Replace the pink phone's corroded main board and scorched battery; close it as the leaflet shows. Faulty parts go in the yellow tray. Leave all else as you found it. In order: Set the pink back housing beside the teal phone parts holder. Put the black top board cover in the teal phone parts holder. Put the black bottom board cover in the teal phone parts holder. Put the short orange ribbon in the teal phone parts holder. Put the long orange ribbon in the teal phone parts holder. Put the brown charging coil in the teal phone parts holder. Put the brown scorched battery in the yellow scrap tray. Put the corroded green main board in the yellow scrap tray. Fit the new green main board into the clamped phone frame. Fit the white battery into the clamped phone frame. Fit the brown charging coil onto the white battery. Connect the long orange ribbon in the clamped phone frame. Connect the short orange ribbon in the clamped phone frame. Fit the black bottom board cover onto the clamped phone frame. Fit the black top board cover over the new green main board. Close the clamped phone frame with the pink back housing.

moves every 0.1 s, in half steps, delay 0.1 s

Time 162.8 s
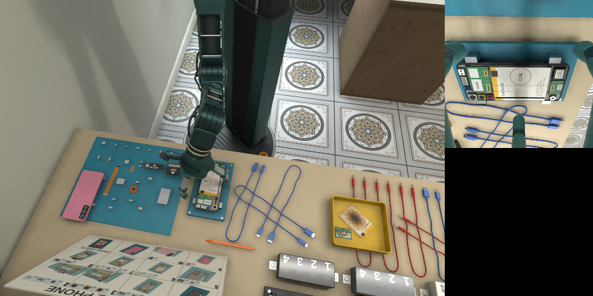C561 R474697334503600500564498576131t500427653i564537653m436537653e485663409

R448504496t500505500i491495500m510494500
R441504497t500505500i490494500m511494500
R437504495t500505500i489494500m511494500
R435506496t500507500i490494500m510494500
R435506496t500508500i490494500m511494500
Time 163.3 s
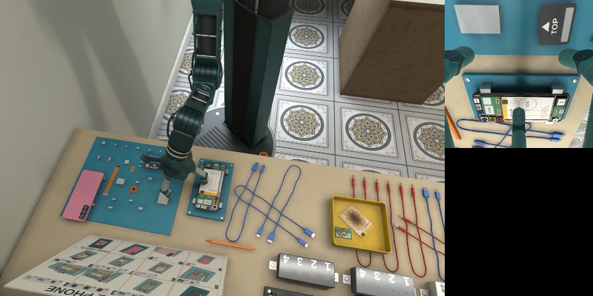C561 R460698333503600500564498576102t500436653i550529652m451529652e481663408

R435506496501500503500t500508500i489494499m511494499
R436506494t500508500i490494495m510494494
R437506497499502502500t500509500i490494490m510494489
R437508497499502502500t500509500i489494486m511494486
R437510497t500512495i490494489m510494490
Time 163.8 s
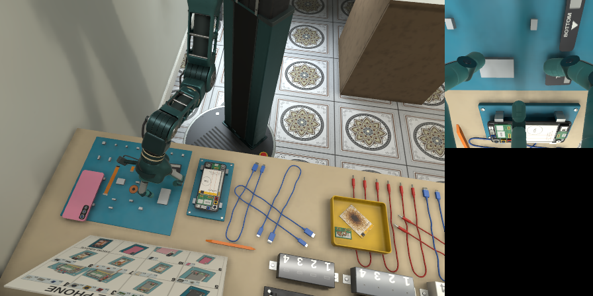C561 R443700332502600500565499576068t500449653i533519645m467519644e475661405

R436510494499500502500t500512491i491495494m508495495
R436510494t500511488i497498498m503498498
R437512495499502502500t500512488i497498499m503498499
R443512497t500510492
R452514498t500506499i498499499
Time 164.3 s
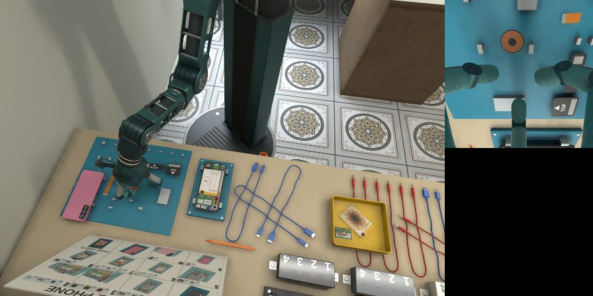C561 R427703331501600500566499576041t500468638i524514637m476514637e468659402

R462514499499500502500t500497504i495497497m505497497
R471514499t500495501i499500500m499500500
R483512498t500500498m499501501
R490510497t500503496i504502501m496502501
R496508500t500506496i499500498m501499498
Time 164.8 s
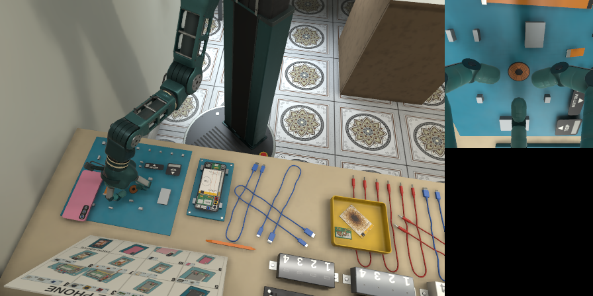C561 R419706331501600500566500575038t500469638i522512636m478513636e464657400

R497506501t500499499i501500500m500500501
Rt500501500m500500501
Rt500503499i497498499m503498499
Rt500503501i500500501m499500500
hold
